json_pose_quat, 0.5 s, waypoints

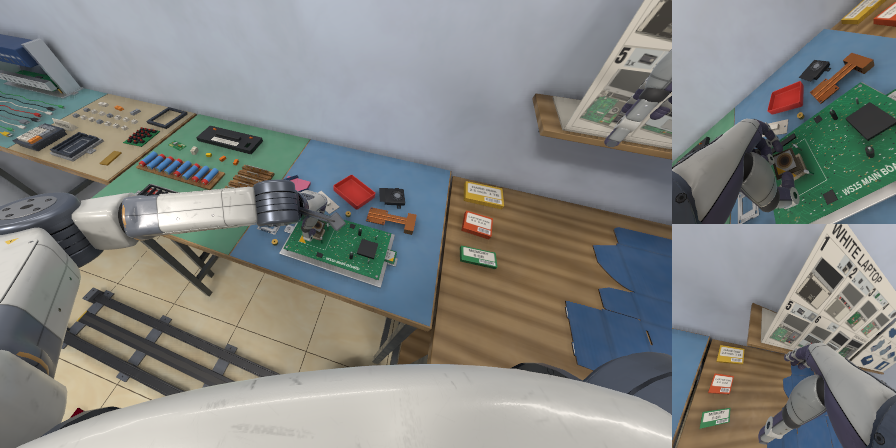R 410 -450 366, 0 0 -100, 62 -79 0, 96, tips 15 -12 123, 21 106 124, 4 106 125, -13 107 122, -28 104 102. L 488 11 56, 0 0 -100, -91 42 0, 19, tips 17 -22 107, 17 -70 108, 6 -44 69, -10 -41 61, -22 -40 55. Base. Head -5 54. Camera 123 -7 563, 59 -5 -81, -9 -100 0
{"right": {"position": [0.410, -0.450, 0.366], "rotation": [0.001, -0.945, -0.327, -0.001], "gripper": 0.096, "thumb": [0.015, -0.012, 0.123], "index": [0.021, 0.106, 0.124], "middle": [0.004, 0.106, 0.125], "ring": [-0.013, 0.107, 0.122], "little": [-0.028, 0.104, 0.102]}, "left": {"position": [0.488, 0.011, 0.056], "rotation": [0.000, 0.536, -0.844, 0.001], "gripper": 0.019, "thumb": [0.017, -0.022, 0.107], "index": [0.017, -0.070, 0.108], "middle": [0.006, -0.044, 0.069], "ring": [-0.010, -0.041, 0.061], "little": [-0.022, -0.040, 0.055]}, "base": [0.000, 0.000, 0.000], "head": [-0.089, 0.941]}

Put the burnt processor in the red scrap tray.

{"left": {"position": [0.518, -0.013, 0.065], "rotation": [0.000, 0.581, -0.814, 0.001], "gripper": 0.017, "thumb": [0.016, -0.024, 0.106], "index": [0.017, -0.066, 0.106], "little": [-0.021, -0.040, 0.055]}, "base": [0.000, 0.000, 0.001]}
